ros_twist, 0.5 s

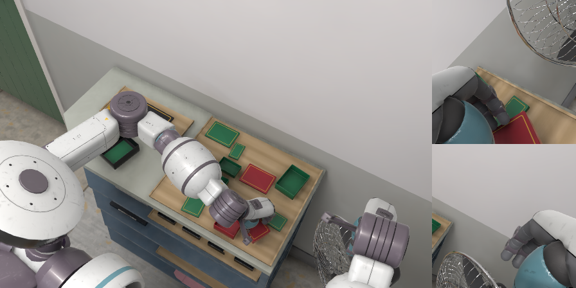R 565 -591 1317, 0 0 -100, 100 0 0, 76, tips 22 10 153, 30 107 155, 6 106 155. L 595 -313 961, 2 4 -100, -95 32 -1, 49, tips 21 -23 153, 30 -90 154, 6 -94 155. Base. Camera 6 -549 2267, 47 33 -81, 61 -79 3

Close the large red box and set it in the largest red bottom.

right_twist: {linear: {x: 0.000, y: 0.000, z: 0.000}, angular: {x: 0.00, y: 0.00, z: 0.00}}
right_gripper: {position: 0.076}
right_thumb: {thumb_x: 0.000, thumb_y: 0.000, thumb_z: 0.000}
right_index: {index_x: 0.000, index_y: 0.000, index_z: 0.000}
right_middle: {middle_x: 0.000, middle_y: 0.000, middle_z: 0.000}
left_twist: {linear: {x: -0.002, y: 0.055, z: 0.000}, angular: {x: 0.00, y: 0.00, z: -0.72}}
left_gripper: {position: 0.034}
left_thumb: {thumb_x: 0.000, thumb_y: 0.000, thumb_z: 0.000}
left_index: {index_x: 0.000, index_y: 0.000, index_z: 0.000}
left_middle: {middle_x: 0.000, middle_y: 0.000, middle_z: 0.000}
cmd_vel: {linear: {x: 0.000, y: 0.000}, angular: {z: 0.000}}
